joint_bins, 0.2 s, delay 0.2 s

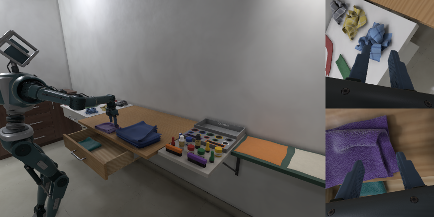R joints 66 59 -75 84 -96 73 23, 513 -353 904, 11 14 -98, 0 -99 -14, 50. L joints 105 81 -129 138 16 -44 -167, 443 261 1003, 79 -19 -58, -61 -29 -74, 29. Torso joints 443. Base. Camera -189 -1526 1403, 71 64 -29, 66 -75 -1

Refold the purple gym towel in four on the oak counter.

128 128 128 128 128 128 128 116 128 128 128 128 128 128 128 66 128 128 128 128
